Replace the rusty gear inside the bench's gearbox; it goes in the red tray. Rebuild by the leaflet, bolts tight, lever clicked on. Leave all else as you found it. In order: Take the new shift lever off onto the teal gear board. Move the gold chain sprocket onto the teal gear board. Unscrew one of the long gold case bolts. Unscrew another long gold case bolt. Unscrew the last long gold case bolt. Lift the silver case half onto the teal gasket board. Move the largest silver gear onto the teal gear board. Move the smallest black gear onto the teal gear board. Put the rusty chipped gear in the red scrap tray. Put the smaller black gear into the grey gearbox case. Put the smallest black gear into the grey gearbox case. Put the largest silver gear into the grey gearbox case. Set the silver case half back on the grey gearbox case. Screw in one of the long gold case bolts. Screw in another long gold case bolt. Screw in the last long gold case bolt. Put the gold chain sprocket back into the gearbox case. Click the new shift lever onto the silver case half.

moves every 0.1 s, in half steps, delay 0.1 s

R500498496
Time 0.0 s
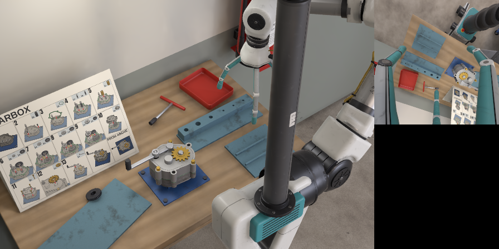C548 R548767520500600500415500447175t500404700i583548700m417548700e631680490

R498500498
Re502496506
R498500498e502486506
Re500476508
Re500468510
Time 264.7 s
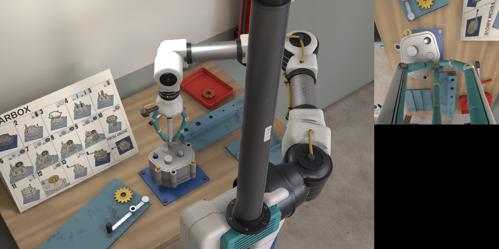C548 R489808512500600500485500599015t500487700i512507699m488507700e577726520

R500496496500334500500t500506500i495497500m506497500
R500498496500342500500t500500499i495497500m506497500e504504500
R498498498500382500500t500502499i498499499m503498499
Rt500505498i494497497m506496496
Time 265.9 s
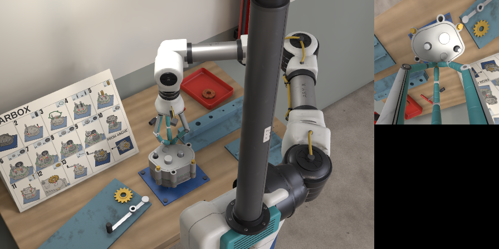C548 R489807512500600500409500542004t500492700i507504699m492504699e577727520

R498498496500664500500t500508497i492496497m508494497
R498498496500666500500t500509497i490496497m509493497
R500498498500666500500m510493496
R500498498500666500500i490495496e504494498
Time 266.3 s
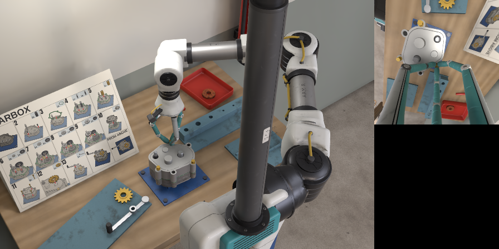C548 R489807512500600500472500596005t500492700i508505699m492505700e577727520

R500498498500666500500m509493496
R500498498500668500500i491496496
R500498496500668500500e502490498
R500498498500668500500
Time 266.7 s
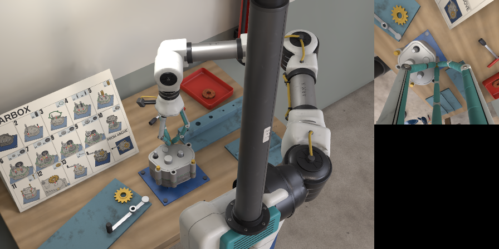C548 R489807512500600500557500582005t500492700i508505700m492505700e577726520

R500498496500666500500
R500498496500666500500
R500498496500666500500
R500498496500668498500e500494500
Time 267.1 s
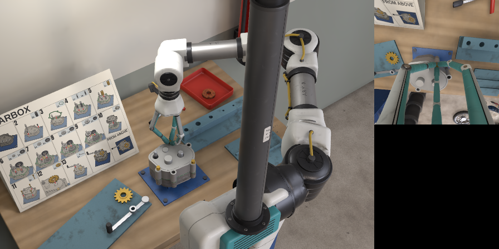C548 R489808512500600500600500507004t500492700i508505699m493505700e577724519

R500498496500668498500i489497497
R500498496500668500500
R500498496500666500500t500508497i489497496m507494497e502490498
R500498498500666500500i492495497m508496497
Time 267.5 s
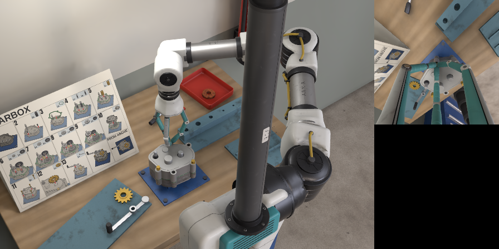C548 R489808512500600500568500426001t500493699i507504699m494503699e577723519

R500498496500666500500
R500498496500668500500
R500498496500668500500e502490498
R500498496500668500500
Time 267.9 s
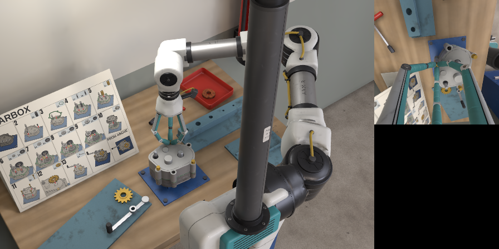C548 R489808512500600500485500401003t500492700i508504700m494504699e577722519

R500498496500666500500
R500498496500658500500m507493497
R500498496500618500500i490498496
Ri491498497
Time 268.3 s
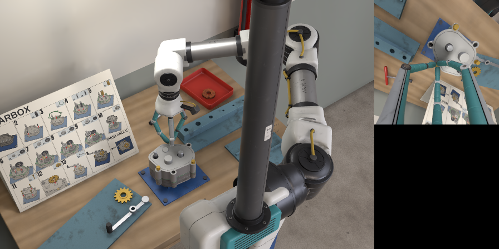C548 R489808512500600500414500449002t500493699i508502699m496506699e576720519

Rt500506498i493499498m506492497
Rt500505498i494501498m504492497
hold
Ri493502498m503490497
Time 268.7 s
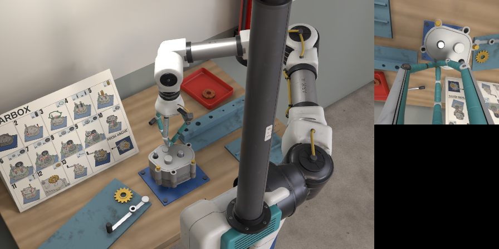C548 R489808512500600500403500477004t500492699i508500699m496508700e576720519

R498498498500496500500t500505499i495502499m503493498
R498498498500468500500t500502500i498501500m501497500
R498498498500432500500t500501500i500501500m500499500
R498498498500394500500t500500499i500501500m499500500
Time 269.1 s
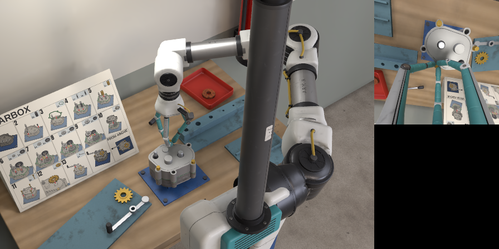C548 R489807512500600500405500469007t500490700i509501699m495509700e576720519

R498498498500366500500t500498500i502501500m498501500
R498498498500350500500t500497500i503502500m497502500e504506500
R500498498500342500500t500495500i503503500m495502500
R500498496500340500500t500497500i502503500m495500500
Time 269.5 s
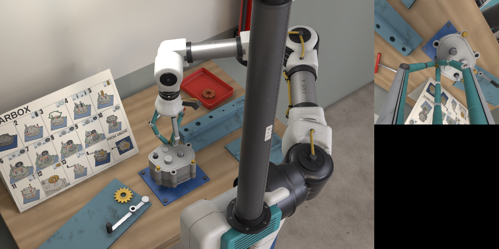C548 R489808512500600500447500416011t500488700i511503699m492509700e577722519

R500498496500348500500t500504500i496501500m502494500
R500498496502388500500i495500500m503494500
R500498498502434500500t500506500i495499500m504496500
Rt500502499i499500499m501499499
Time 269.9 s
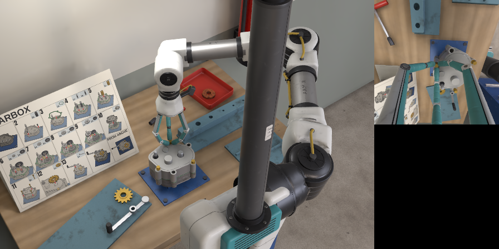C548 R489808512500600500518500402007t500490700i509505700m492505700e577723519

Rt500507497i493496497m508496497
Rt500512495i486492494m514492494
R498498496500502500500t500515495i482490493m519489492
R500498496500520500500t500514495m518488492
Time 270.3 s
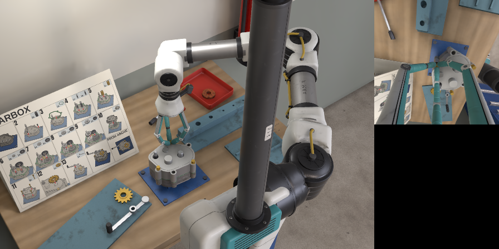C548 R489808512500600500525500403004t500492699i508504699m493505699e577723519

R500498496500544500500t500512496i484492494m514489494
R500498496500570500500t500510497i486494495m511491495e502496500
R500498498500588500500t500509497i486496495m510491495
R500498498500598500500t500511496i483496494m511489495
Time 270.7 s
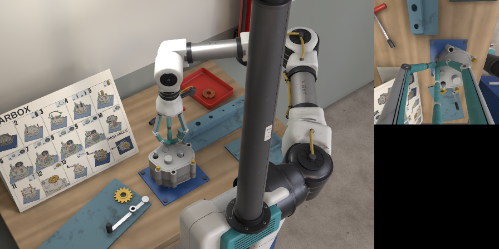C548 R489808512499600500502500400002t500493699i509502699m496505699e577723519

R502498496500602500500t500513495i480496492m511486493
R500498496500604500500t500513495i482493492m515488492
R500498496500606500500e502490498
R498498496500606500500t500509497i488497496m510490495
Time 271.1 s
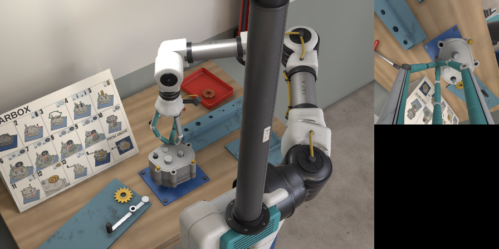C548 R489808512500600500450500413002t500493699i508501699m496507699e577722519

R498498496500604500500i487498496m509488495
R500498496500594500500i486500496m508486495
R498498496500578500500t500511496i484501495m509483494
R498498496500552500500t500513495i482501494m508481493
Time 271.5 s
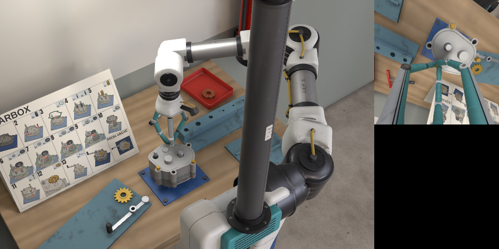C548 R489808512500600500412500452005t500492699i510498699m499509699e577721519

Rt500515494i479501493m509479492
R498498494500512500500i479502493m508478492
Rm508477492
Ri481504494m509476492
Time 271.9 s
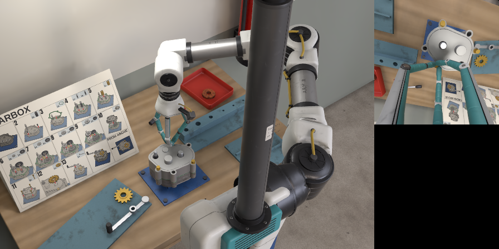C548 R489808512500600500405500467005t500491699i507498698m497510699e576721519

R498498500500500500500
Rt500512496i489500497m511488495
R498496500t500504499i496501499m503494499
R498494500t500499500i501500500m499500500
R498494500t500496501i503499500m498502500
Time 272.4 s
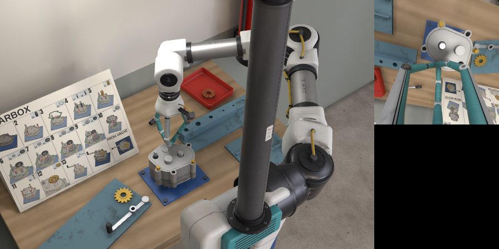C548 R489808512500600500405500468001t500493699i505500698m497508699e576721519

R498490500t500496500i503500500m497502500
R498474498t500497500i502501500m497502500
R498454496500496500500t500496500i503502500m496502500
R498438494500474500500i503503500
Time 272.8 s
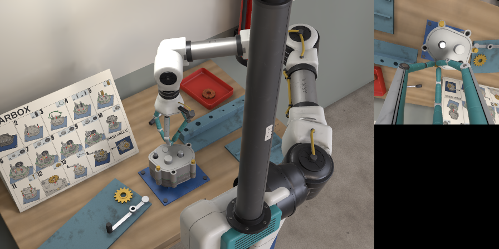C548 R489806512500600500405500468010t500488700i509500698m494511699e576720519

R498436488500446500500t500499500i503505501m496499500
R496448482500408500500i501505501m497497500e502484496
R493464478500376500500i501504501m497497500e496490498
R493482474500356498500m498498500
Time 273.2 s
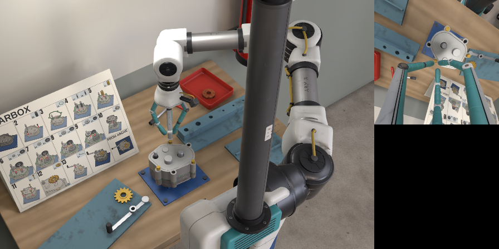C548 R489797511500600500420500440015t500486700i512505699m489509699e577717518

R491490474500346498500
R491496474500344500500i500501500
R491498472500342500500m500499500
R491498472500340500500e492508502
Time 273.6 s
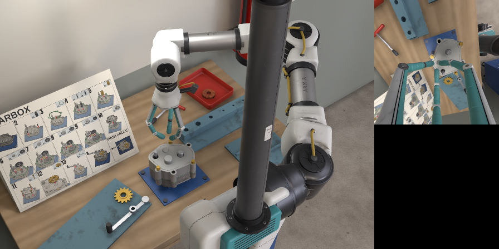C548 R487796507500600500488500401016t500486700i512507699m488508699e575717519

R491498474502340500500
R491498474500340500500
R493498472500340500500
R491498474500340500500
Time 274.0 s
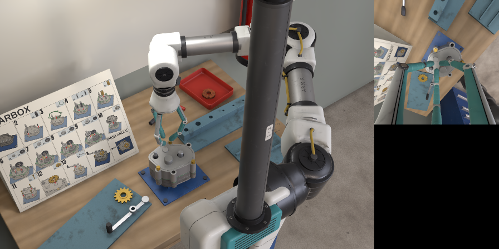C548 R486796503500600500567500426015t500486700i512507699m488507699e573719519

R491498472500342500500e490508502
R491498472500342500500
R491498474500342500500
R493496474500340500500
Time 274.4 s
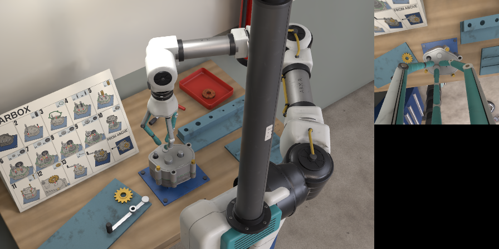C548 R485796499500600500600500502015t500486700i512507699m488507699e571720519

R493498474500340500500
R491498472500340500500e492508502
R491498472500340500500e492508502
R491498474500342500500e492508502
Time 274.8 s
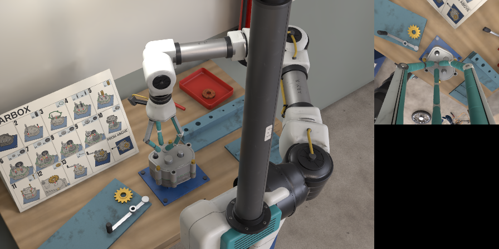C548 R484795496500600500564500577015t500486700i512507699m488507699e569722520

R491498474500342500500e492510502
R491498474500342500500e492512502
R491498472500340500500e490512502
R493498472500340500500e486510500
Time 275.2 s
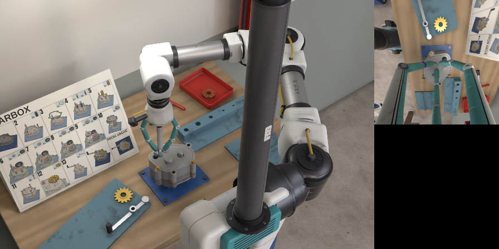C548 R482795492500600500484500599015t500486700i512507699m488507699e566723520

R493500472500340500500e486510500
R491504474500342500500
R491510474500346500500
R493524478500370500500
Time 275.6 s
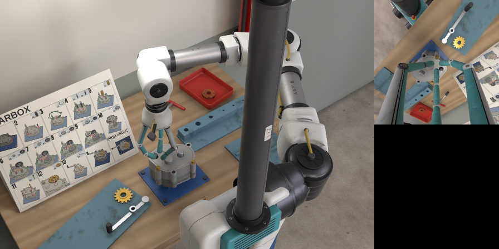C548 R481796488500600500415500552015t500486700i512507699m488507699e564724520

R494536484500402500500
R496538488502440500500
R498534492
R498522494
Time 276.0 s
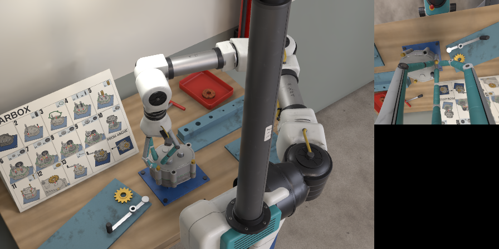C548 R480801486500600500400500503015t500486700i512507699m488507699e562728520

R500512496500496500500
hold
hold
hold
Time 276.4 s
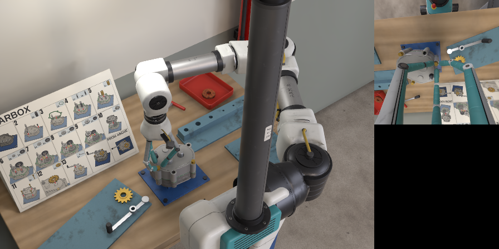C548 R480804486500600500400500500015t500486700i512507699m488507699e562730520

hold
R500504498500492500500
R500510498500484500500
R500516498500484500500
R500518498
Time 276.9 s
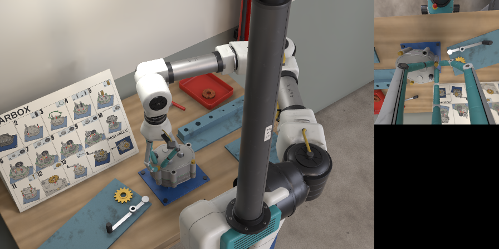C548 R481805486500600500400500495015t500486700i512507699m488507699e562730520

R498514498
hold
hold
R500500496t500503500i498499500m502499500
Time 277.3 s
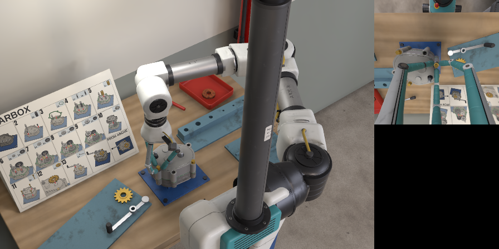C548 R480807486500600500400500492015t500486700i512507699m488507699e562732520

Rt500505500i496498500m504498500
Rt500505500i496498500
Rt500501500i496498500m504498500
Ri496498500m499500500
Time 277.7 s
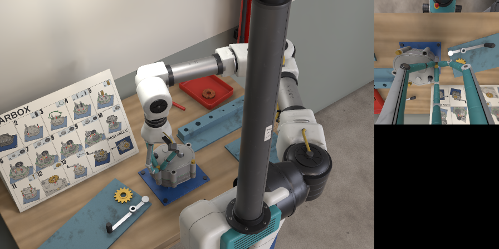C548 R481807486500600500400500492008t500489700i509505700m491506700e562732520

Rt500503499i498499499m501499499
Rt500508497i494497497m507496497
Rt500507498
Rm506496498
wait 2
R498498498500550500500e504494500
R498498498500600500500
R498498498500640500500
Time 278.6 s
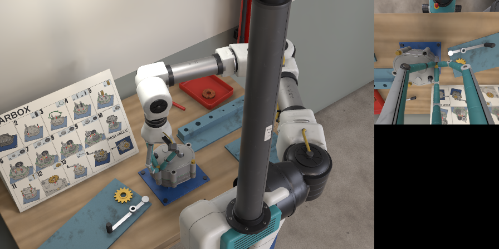C548 R481807486500600500400500497006t500490700i508505699m491505699e562732520

R498498498500656500500
R498498498500664500500t500506498i494496498m506496498
R498498496500666500500t500507497i493496497m507495497e504496500
R500498496500668500500t500508497i492496497m508495497
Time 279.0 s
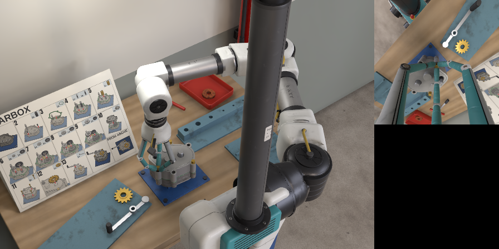C548 R480807486500600500427500568006t500490700i508504699m491505699e562731520

R500498496500666500500m508494497
R500498498500666500500t500507498
R498498498500666500500i492495497
R498498498500668500500e504498500
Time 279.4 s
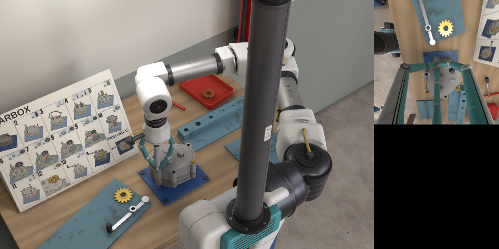C548 R480807486500600500507500600006t500491699i508505699m492506699e562731520

R500498496500668500500
R500498496500668500500
R500498496500666500500
R498498496500666500500e504496500
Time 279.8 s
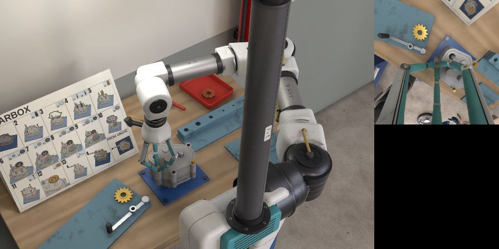C548 R480807486500600500582500557006t500491699i508504699m492506699e562731520

R498498496500666500500i491496497m506493497
R498498496500668500500
R498498496500668500500
R498498496500668500500
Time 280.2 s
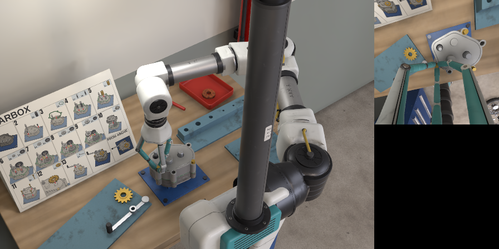C548 R480807486500600500596500471006t500491699i509504699m492506699e562730520

R498498496500666500500i490497496e504496500
R498498496500666500500
R498498496500666500500
R498498496500666500500
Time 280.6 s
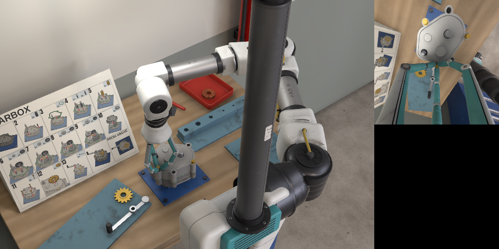C548 R481807486500600500538500407006t500491699i508505699m492505699e562730520

R498498496500666500500
R498498496500668500500e504496500
R498498496500652500500t500505498i492498497m505495498
R498498496500568500500t500502499i498499499m502498499
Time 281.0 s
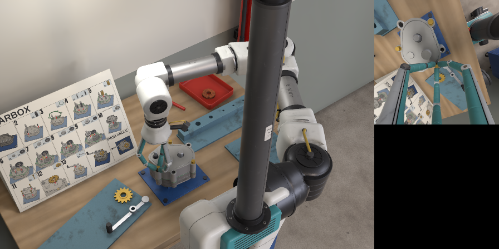C548 R481807486500600500451500413006t500491699i508504699m492505699e562730520

R498498498500472500500t500499500i501500500m500501500
R498498498500392500500t500499500i502501500m499501500
R498498498500354500500t500499500m498501500
R500498498500340500500t500498500i502501500m498502500e508500500
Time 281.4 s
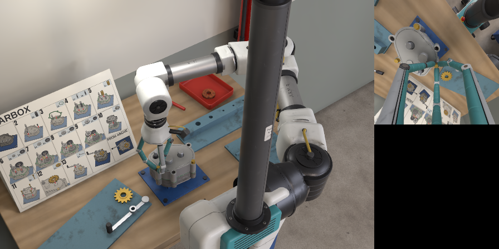C548 R480807486500600500442500419009t500489700i510505699m491506699e561729520

R500498498500336500500t500498500i502501500
R500498498500334500500m499501500
R500498496500334500500
R500498496502334500500m499500500
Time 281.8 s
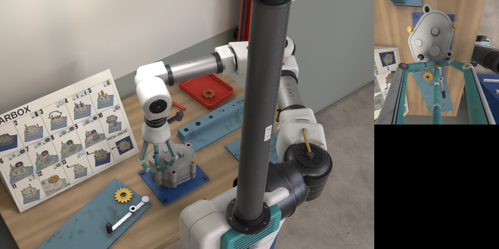C548 R480807486500600500524500403014t500486700i512506699m489507699e562730520

R500498496502334500500e504500500
R500498496502332500500m499500500
R498498498500332500500i501501500
R498498498500332500500
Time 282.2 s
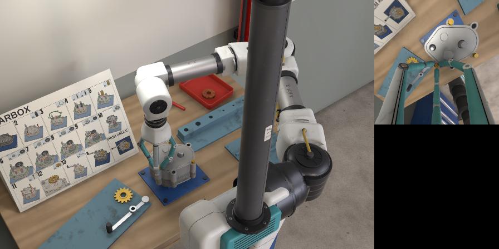C548 R481807486500600500591500458015t500486700i512506699m488507699e562730520

R500498498500334500500
R500498498500334500500e506500500
R500498498500334500500
R500498498500334500500
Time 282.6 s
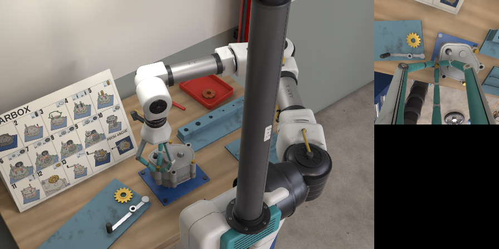C548 R480807486500600500590500545016t500486700i513507699m488507699e562731520

R498498496500332500500
R500498496500332500500
R500498496502332500500e504500500
R500498498502334500500
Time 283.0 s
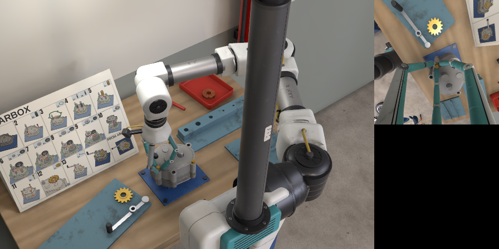C548 R480807486500600500521500598016t500486700i513507699m488507699e562731520

R500498498500334500500t500503500i498499500m502499500
R498496498500334500500t500506500i496498500m504497500
R498498498500334498500e502500500
R498498498500334500500t500502500i496498500m504497500
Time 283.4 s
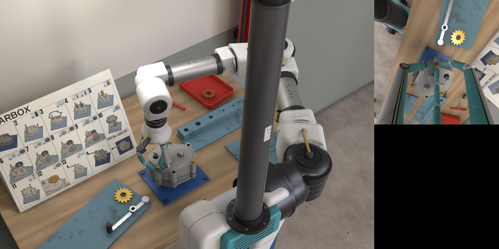C548 R481807486500600500437500578011t500489700i511506699m489506699e562731520

R498498498500342500500t500501499i496498500m500501500
R498498498500382500500i496497500
Rt500504499i499499500m503499499
R500498498t500508497i495496497m509495497
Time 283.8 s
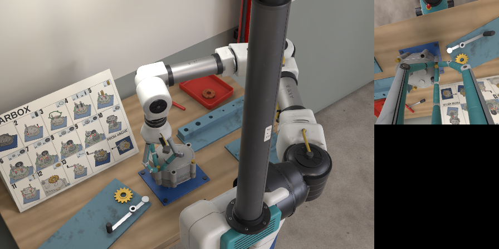C548 R480807486500600500400500506008t500489700i507505700m490506700e562731520

Rt500508498m508495497
R500498498500496500500
Ri495495498m506496498
hold
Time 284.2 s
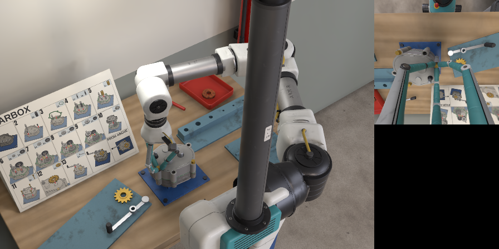C548 R481807486500600500400500493006t500490700i507505699m492505699e562731520

hold
R498498496502550500500i494494497
R498498496502600500500m507495497e502496500
R498498496500640500500
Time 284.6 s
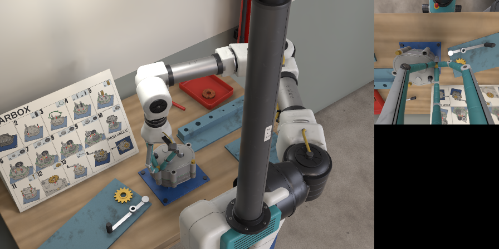C548 R481807486500600500400500497006t500490700i508505699m492505700e562731520

R500498496500656500500t500507497i493495497
R500498496500664500500t500508497i492495497m507493497
R500498496500666500500e504498500
R498498496500666500500
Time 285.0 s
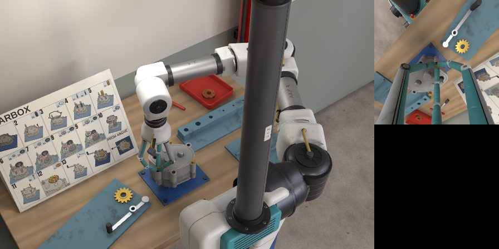C548 R481807486500600500427500568006t500491699i508504699m493506699e562731520

R498498496500666500500
R498498496500666500500
R498498496500668500500e506498500
R498498496500668502500i491495497m506491497
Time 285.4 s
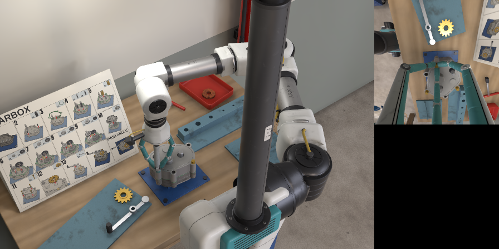C548 R481807486500600500507500600006t500491699i508504699m492506699e561731520

R500498496502668500500
R500498496502666500500
R498498496500666500500e504498500
R498498496500666500500
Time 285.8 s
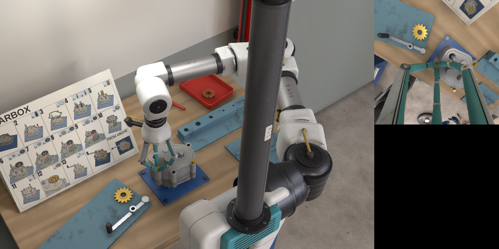C548 R481807486500600500582500557006t500491699i508505700m492505700e562731520

R498498496500668500500
R498498496500668500500
R498498496500668500500e506498500
R498498496502666500500
